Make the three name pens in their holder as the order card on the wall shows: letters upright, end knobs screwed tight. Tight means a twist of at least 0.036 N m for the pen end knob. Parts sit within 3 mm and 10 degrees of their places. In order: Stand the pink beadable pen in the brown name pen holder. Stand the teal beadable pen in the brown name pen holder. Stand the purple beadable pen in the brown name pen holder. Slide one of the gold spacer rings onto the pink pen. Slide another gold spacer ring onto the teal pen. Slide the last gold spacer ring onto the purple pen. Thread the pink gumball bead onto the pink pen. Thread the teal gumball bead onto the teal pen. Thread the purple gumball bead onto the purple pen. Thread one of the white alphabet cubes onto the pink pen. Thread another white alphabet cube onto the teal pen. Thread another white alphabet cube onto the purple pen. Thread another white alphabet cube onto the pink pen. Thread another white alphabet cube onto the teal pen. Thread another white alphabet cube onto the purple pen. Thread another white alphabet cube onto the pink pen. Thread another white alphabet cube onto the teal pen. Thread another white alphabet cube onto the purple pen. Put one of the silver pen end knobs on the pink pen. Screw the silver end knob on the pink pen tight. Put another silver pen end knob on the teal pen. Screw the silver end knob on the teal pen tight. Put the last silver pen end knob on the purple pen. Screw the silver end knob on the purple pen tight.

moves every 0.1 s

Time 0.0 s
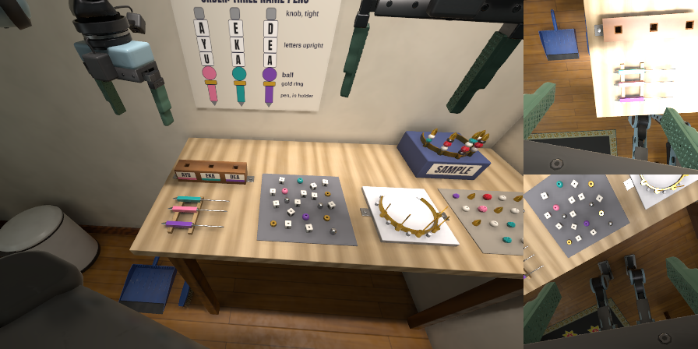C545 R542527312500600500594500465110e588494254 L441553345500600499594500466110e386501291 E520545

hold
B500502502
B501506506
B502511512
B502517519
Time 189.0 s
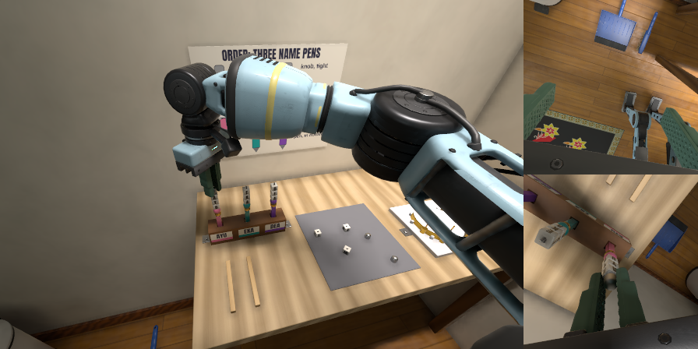C536 R474574340500600500442500419013e545527312 L382556282500600499595500531110e373504206 E482536

R500500500500556500500
R500500500500557499500
R500500500500558499500e499497499
R500500500501558500500
R500500500501558500500e499493499
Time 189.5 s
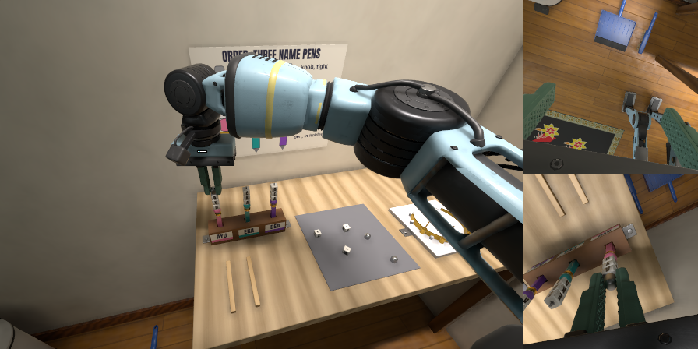C536 R474575340500600500401500512013e545526312 L382556282500600499595500531110e373504206 E482536

R500500500500558499500
R500500500500557499500
R500500500500557500500e501493498
R501500500500558500500
R501500499500558499500
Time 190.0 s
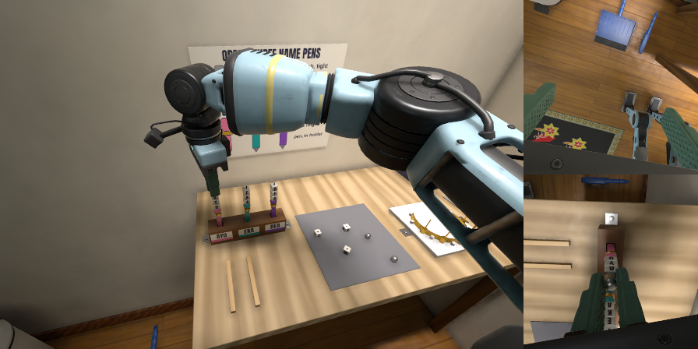C536 R474574340500600500464500593013e545522311 L382556282500600499595500531110e373504206 E482536

R500500499500557499500e499495498
R500500499500557500500
R500500500500558500500e499491497
R500500500500558500500
R500500500500558499500
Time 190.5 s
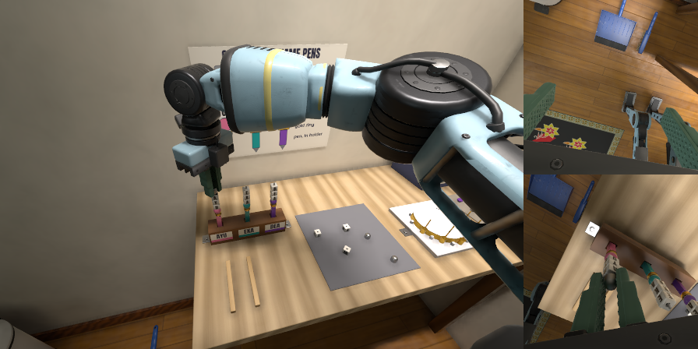C536 R474574340500600500565500576013e545518310 L382556282500600499595500531110e373504206 E482536

R500500500500558499500e498494497
R500500500500557500500
R500500500500557500500e498492497
R500500500500558500500
R500500499501558499500e497491496
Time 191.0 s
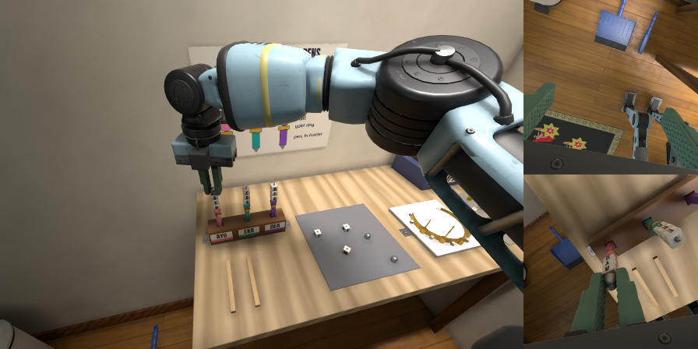C536 R474574340500600500598500478013e544515308 L382556282500600499595500531110e373504206 E482536

R500500499501557499500
R500500500500557499500e497492495
R501500500500558500500
R501500500500554500500e497490495
R500500500500534499500
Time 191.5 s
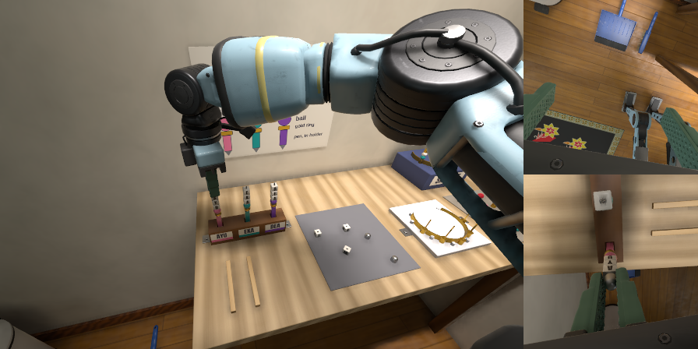C536 R474574340500600500529500404013e542510306 L382556282500600499595500531110e373504206 E482536

R500500500500512499500
hold
hold
hold
hold
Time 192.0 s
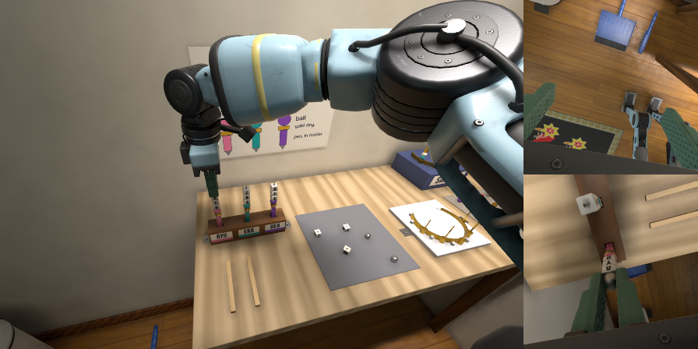C536 R474574340500600500519500402013e542510305 L382556282500600499595500531110e373504206 E482536

R500500500500476500510
R500500500500452500506
R500500500499443500500e503510505
R500501500499443501500
R500500500499443501500e503506503
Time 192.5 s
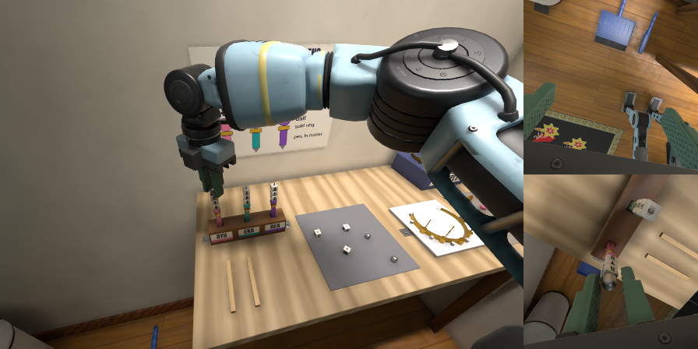C536 R474575340500600500588500452023e543514308 L382556282500600499595500531110e373504206 E482536

R500500500500443500500
R499499500500442500500
R500500500499442500500e502508503
R500501500499443501500
R500500500500442501500e501506503
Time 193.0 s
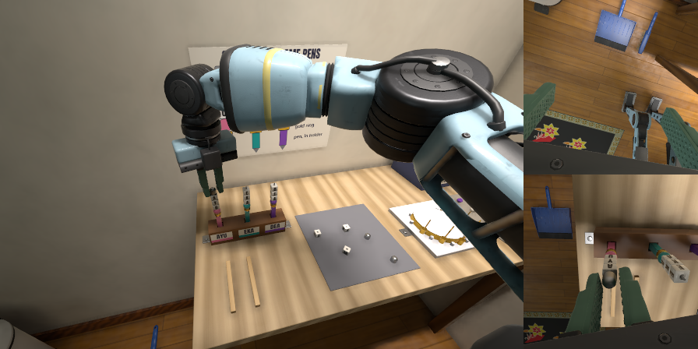C536 R474575340500600500584500555019e544518309 L382556282500600499595500531110e373504206 E482536

R500501500500442500500
R500499500500443500500e499505502
R500500500499443500500
R500500501500442501500e502505502
R500500500500442501500
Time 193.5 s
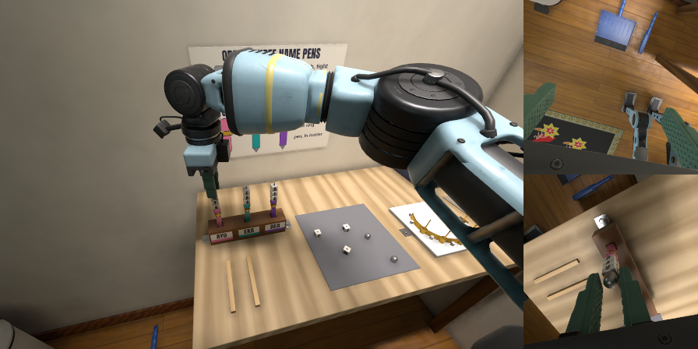C536 R474574340500600500491500600019e545521311 L382556282500600499595500531110e373504206 E482536

R500500500500443500500
R500501500499443500500e499505501
R500500500500442500500
R500499500500442500500
R500500500500442500500e501505501
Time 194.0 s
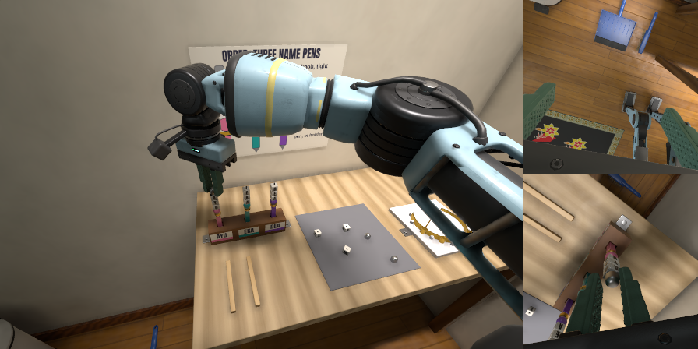C536 R474574340500600500408500539019e545525312 L382556282500600499595500531110e373504206 E482536

R500500500499442501500
R500500500499443501500e500502501
R500500500500443500500
R500500500500442500500
R500501500500442500500e500505501
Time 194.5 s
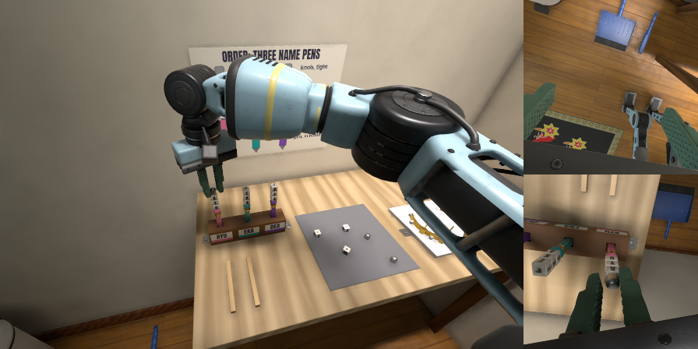C536 R474575340501600500422500437019e545527312 L382557282500600499595500531110e373504206 E482536

R500500500500446501500
R500500500500466500500
R500500500500492500488
R499500500500522500500e499496499
R500500500500546500500
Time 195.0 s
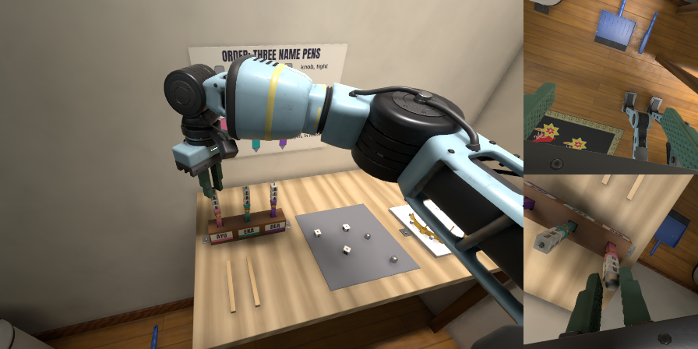C536 R474575340500600500434500425019e545528312 L382556282500600499595500531110e373504206 E482536

R500499500500556500500e500495499
R500500500500557500500
R500500500500558499500e501495498
R500500500500558499500
R500500500501557499500
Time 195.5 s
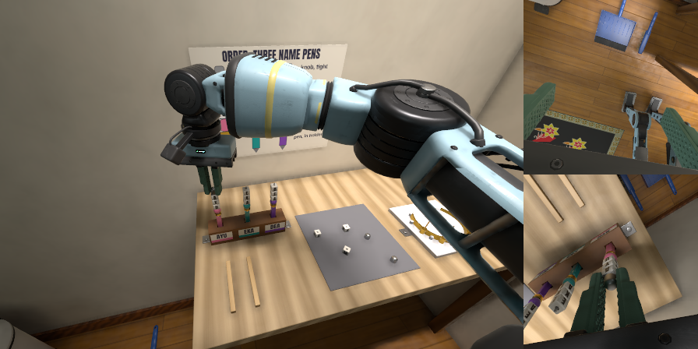C536 R474575340500600500403500522013e545525312 L382556282500600499595500531110e373504206 E482536

R500500500501557500500e500494499
R500500500500558500500
R500500500500558500500e499493498
R500500499500558499500
R500500499500558499500
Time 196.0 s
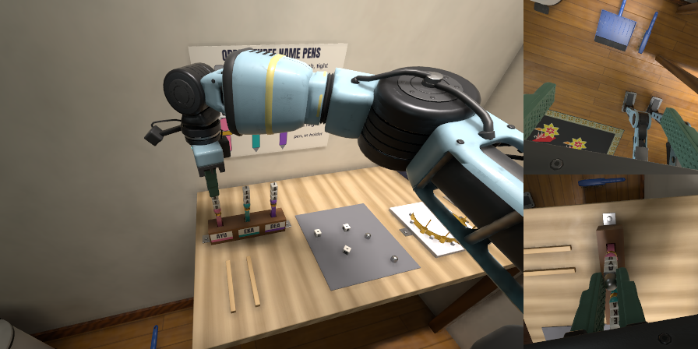C536 R474574340500600500474500597013e545522311 L382556282500600499595500531110e373504206 E482536

R500500500500558500500e500493498
R501500500500557500500
R501500500500557499500
R500500500500558499500e498494497
R500500500500558500500
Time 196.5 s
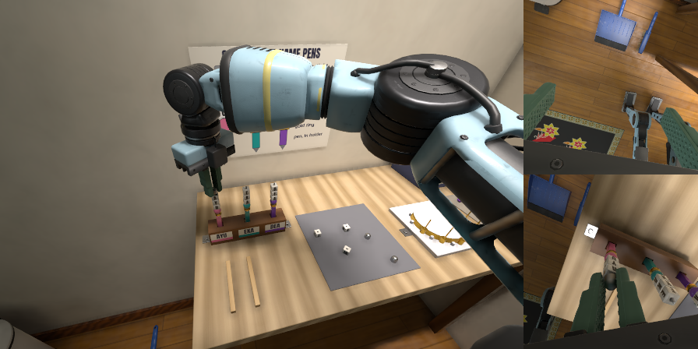C536 R474574340500600500573500568013e544519310 L382556282500600499595500531110e373503206 E482536

R500500499500557500500e500492497
R500500499500558500500
R500500500500558500500e498492497
R500500500500557499500
R500500500501557499500
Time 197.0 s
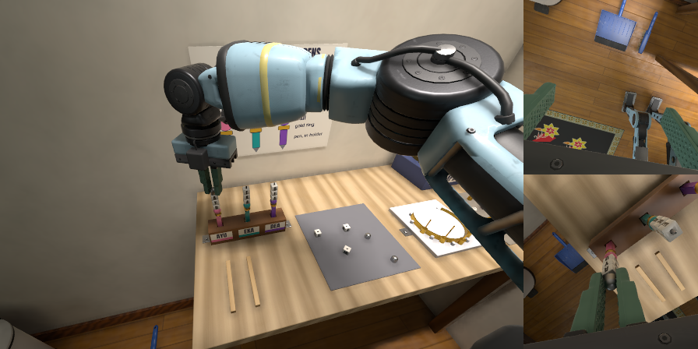C536 R474574340500600500595500468013e544515308 L382556282500600499595500531110e373504206 E482536

R500501500501558499500e497490495
R500501500500558500500
R500501500500558500500
R501501500500554499500e497492495
R500501500500533499500
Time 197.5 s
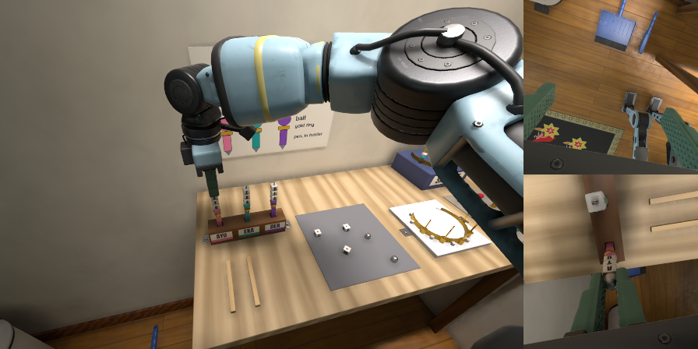C536 R474574340500600500522500403013e542510306 L382556282500600499595500531110e373503206 E482536

R500501500500512499500
hold
hold
R500500500500475500510
R500500500500451501506e504507505
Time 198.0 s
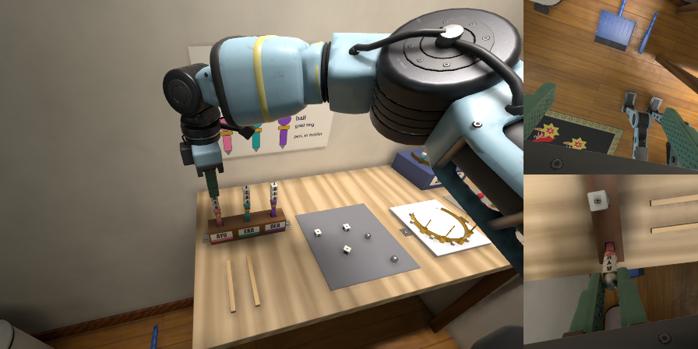C536 R474574340500600500541500409020e542511306 L382556282500600499595500531110e373504206 E482536

R500500500499443501500
R500500500499443500500e501508504
R500500500500442500500
R500500500500442501500
R501500500499443500500e502507503
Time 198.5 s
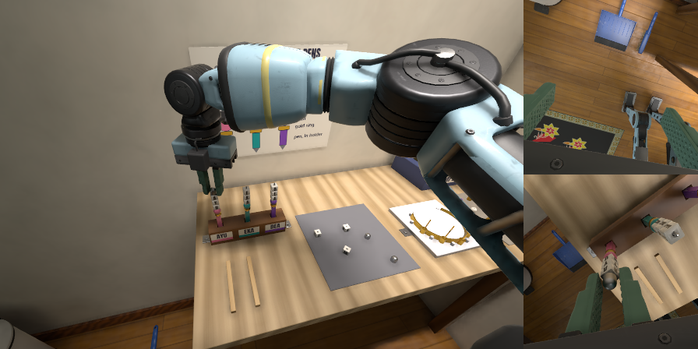C536 R474574340500600500600500493019e544516309 L382556282500600499595500531110e373504206 E482536

R500500500499442500500
R499500500500442501500
R500501500500443501500e501506503
R500500500500443500500
R500499500500442500500
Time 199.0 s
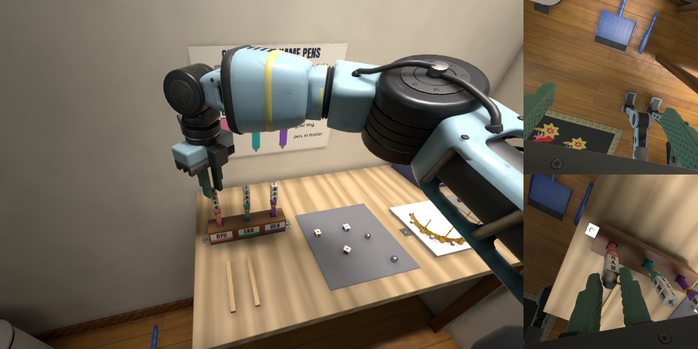C536 R474574339500600500553500585019e545519310 L382556282500600499595500531110e373504206 E482536

R500500500499442500500e499506502
R500500501499443500500
R500500500500443500500e501504501
R500500500500442501500
R500500500499442501500e502504501
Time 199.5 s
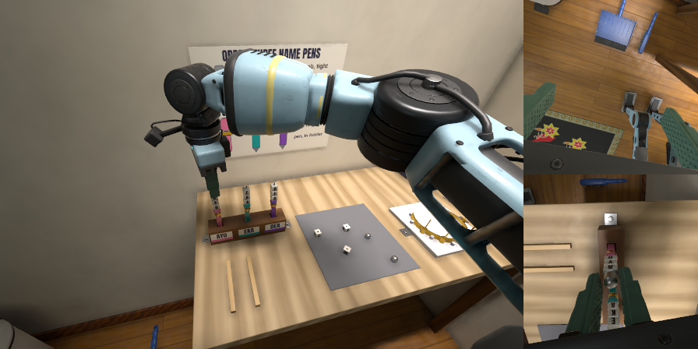C536 R474574340500600500450500586019e545523311 L382556282500600499595500531110e373504206 E482536

R500500500500442500500
R500500500500443500500
R500500500500443500500e500504501
R500500500500442500500
R500500500500442501500
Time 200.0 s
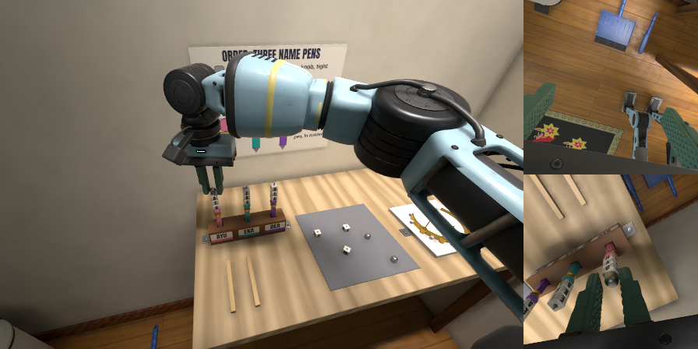C536 R474574340500600500400500496019e545525312 L382556282500600499595500531110e373504206 E482536

R500501500499442501500e501504501
R500500500499443500500
R499499500500443500500
R499500500500446500500e499502500
R500500500500466500500
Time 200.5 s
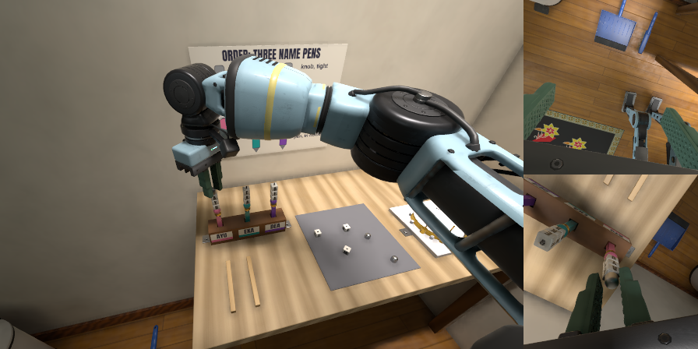C536 R473574340501600500450500413019e545528312 L382556282500600499595500531110e373504206 E482536

R500500500500492500488
R500501500500523500500
R500500500500547500500
R500500500500558500500e501495499
R500500500500560500500
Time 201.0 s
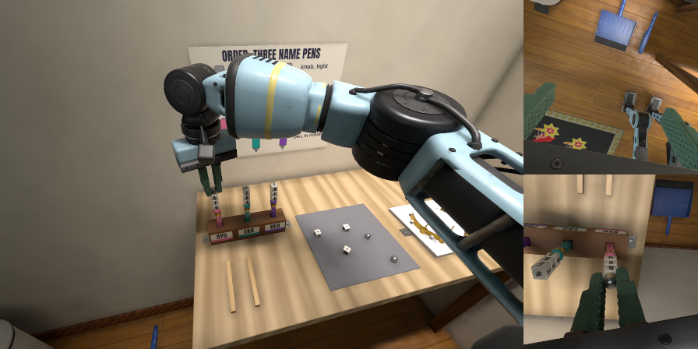C536 R474574340500600500408500461013e545527312 L382556282500600499595500531110e373504206 E482536

R500500500501560500500
R500500500500560499500e499494498
R500500500500560499500
R500500499500560500500
R500500499501559500500e501494499
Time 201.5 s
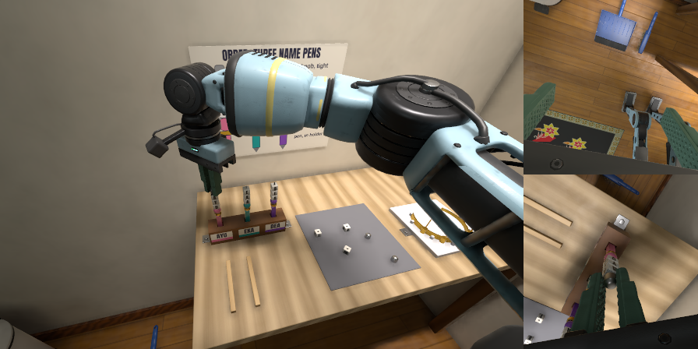C536 R474574340500600500425500566013e545524311 L382556282500600499595500531110e373504206 E482536

R500500500500560500500
R500500500500560499500e498495498
R500501500500560499500
R500500500500559499500e498492497
R501500500500560500500
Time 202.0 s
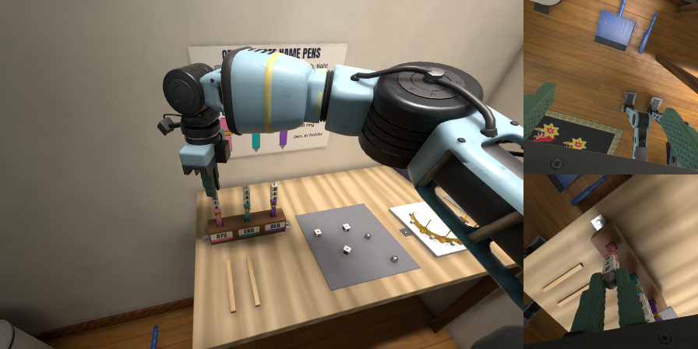C536 R473574340500600500527500596013e545521310 L382556282500600499595500531110e373504206 E482536

R501500500500560500500
R500500500500560500500e499494498
R500500500500560499500
R500501500500560499500e498491496
R500501500501559500500
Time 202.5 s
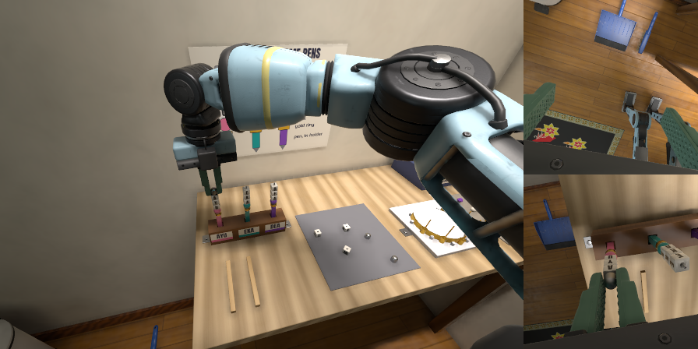C536 R474574340500600500598500518013e544517309 L382556282500600499595500531110e373504206 E482536

R500501500501559500500
R500501499500560500500e498492497
R500501500500560499500
R500501500500560499500e496491495
R500501500501558499500
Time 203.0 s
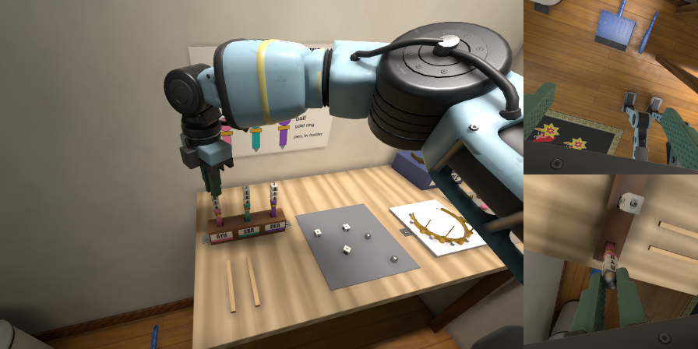C536 R474574340500600500560500420013e543513307 L382556282500600499595500531110e373503206 E482536

R500500500501546500500
R500500500500532500500
R500500500500520500500
R500500500500511500500e497496498
hold
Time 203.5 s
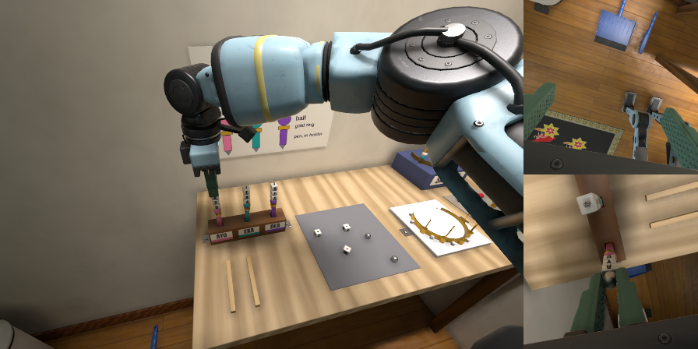C536 R474574340500600500519500402013e542510306 L382556282500600499595500531110e373504206 E482536

hold
R500500500500500500510
R500500500500500500508
hold
R500500500
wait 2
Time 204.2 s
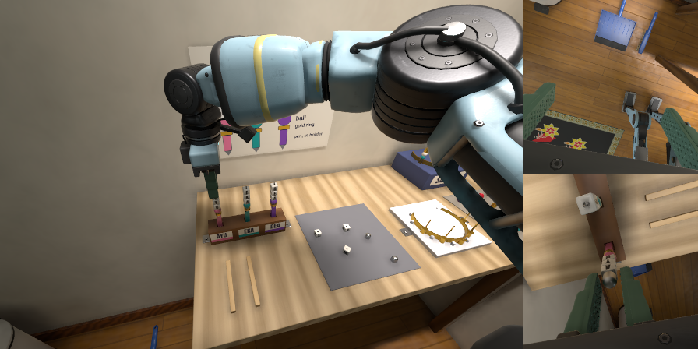C536 R474574340500600500519500402021e542510306 L382556282500600499595500531110e373503206 E482536

R505490498500494500500
R512480496500484500500
R522482493500470500500
R531491490499458500500e535493504
R535496490499452500500e539495504
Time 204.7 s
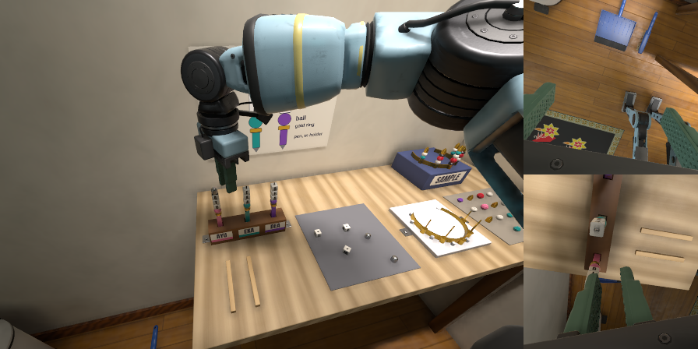C536 R484568336500600500564500423021e553507306 L382556282501600499595500531110e373504206 E482536

R535499492499451500500e539502505
R535503494499450500500e538507505
R534506496499451500500e537510504
R534509499500451500500e536512503
R535511501499451500500e535514502
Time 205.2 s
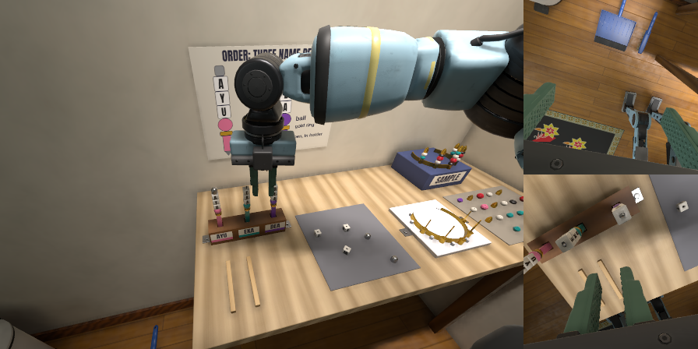C536 R503571334500600501600500506021e574510309 L382556282501600499595500531110e373504206 E482536

R535513501499451500500e534514500
R534514501499451500500e533516499
R534514502499451500500e532515497
R535514503500450500500
R535513502500450500500
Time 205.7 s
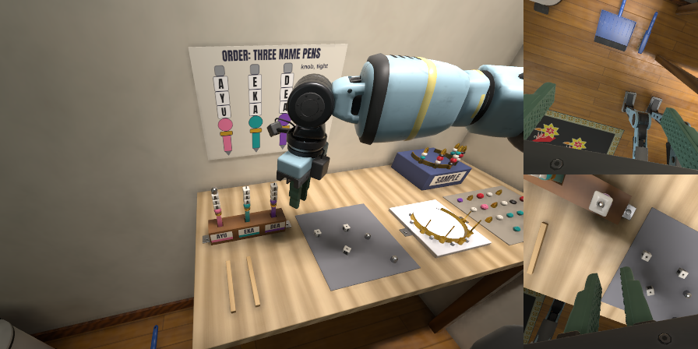C536 R522578335500600500555500583021e592519307 L382556282501600499595500531110e373504206 E482536

R534513501499451500500e531516492
R534514502499451500500e529512490
R534514502500451500500
R535514502500451500500
R535514502500451500500
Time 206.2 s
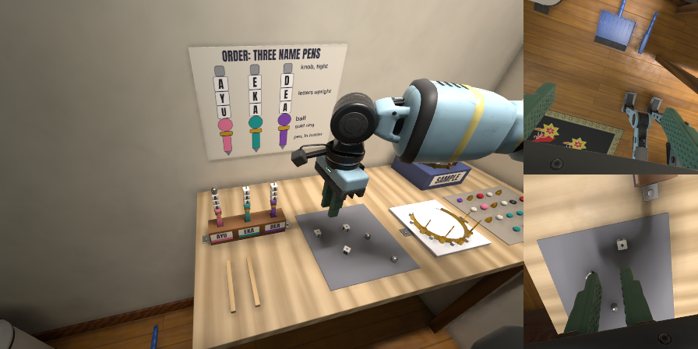C536 R541586336500600500468500595021e609527302 L382556282500600499595500531110e373504206 E482536

R534514502500450500500e524512486
R534513502500450500500e522509485
R534513502499451500500e522509484
R535514502499451500500
R534514502500451500500
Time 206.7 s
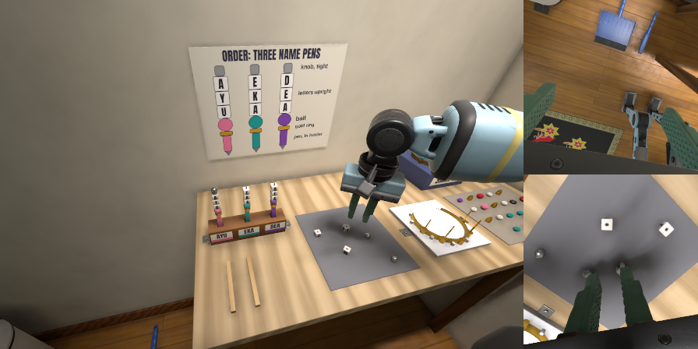C536 R560593337500600499405500531021e621534293 L382556282500600499595500531110e373504206 E482536

R532516502500453500500
R526519501500462500500
R519521501500473500500
R510518500500485500500
R503512500500494500500
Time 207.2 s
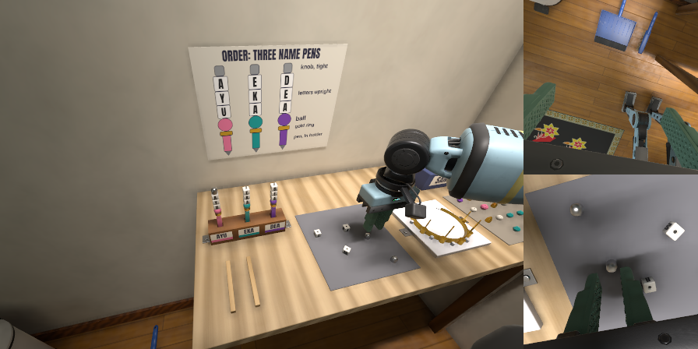C536 R571603337500600500402500479021e628539287 L382556282500600499595500531110e373504206 E482536

R500505500
hold
hold
R499508500e499499502
R499515501e499499502
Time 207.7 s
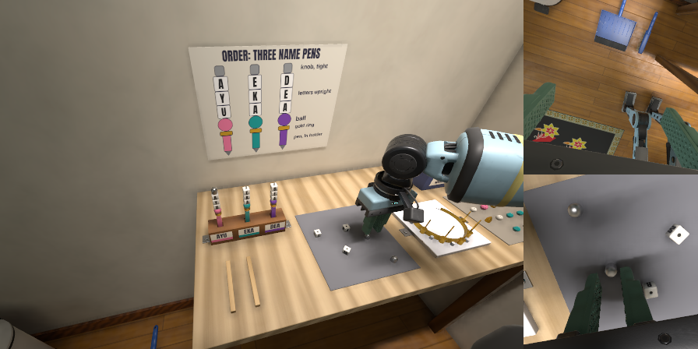C536 R570606337500600500402500478021e628540287 L382556282500600499595500531110e373504206 E482536

R499517501
R499515500
R500512500
R500508500501500501500
hold
